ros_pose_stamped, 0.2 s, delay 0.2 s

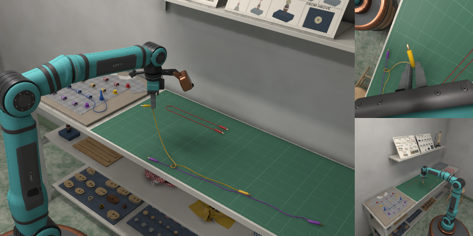R 630 46 191, 0 0 -100, 59 81 0, 9. Base. Camera -240 -1155 1054, 54 65 -53, 78 -62 4
pose: {position: {x: 0.6299, y: 0.0455, z: 0.1913}, orientation: {x: 0.309, y: 0.951, z: -0.001, w: 0.001}}
gripper: {position: 0.0086}
base: {forward: 0.0000, left: 0.0000, turn_left: 0.000}

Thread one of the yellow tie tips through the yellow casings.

pose: {position: {x: 0.6416, y: 0.1743, z: 0.1698}, orientation: {x: 0.493, y: 0.870, z: 0.000, w: -0.001}}
gripper: {position: 0.0000}
base: {forward: 0.0000, left: -0.0002, turn_left: 0.000}
